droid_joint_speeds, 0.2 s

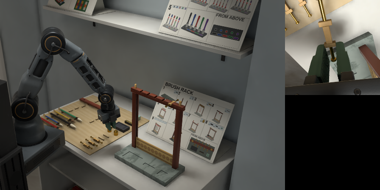R joints 51 20 127 17 27 -125, 319 -275 132, 18 0 -98, 84 -51 15, 15. Torso joints 496. Base. Camera -915 -1003 986, 82 37 -43, 42 -91 2

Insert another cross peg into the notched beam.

[0.36, -0.52, 0.02, -0.05, 0.18, 0.40, 1.00, 0.000, 0.000, 0.000, 0.00]
